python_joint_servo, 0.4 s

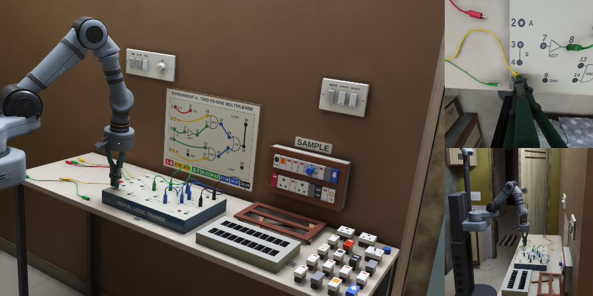R joints -9 35 38 124 14 23 -92, 504 -78 72, 4 11 -99, 66 -75 -5, 2. Torso joints 773. Base. Camera -688 -1132 682, 84 46 -28, 49 -87 7
arm.servo_j([-0.165, 0.619, 0.658, 2.171, 0.252, 0.394, -1.608])
arm.gripper.move(0.002)
torso.move(0.773)
base.move(0.000, 0.000, 0.000)

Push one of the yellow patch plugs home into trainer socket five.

arm.servo_j([-0.169, 0.589, 0.581, 2.159, 0.099, 0.482, -1.441])
arm.gripper.move(0.024)
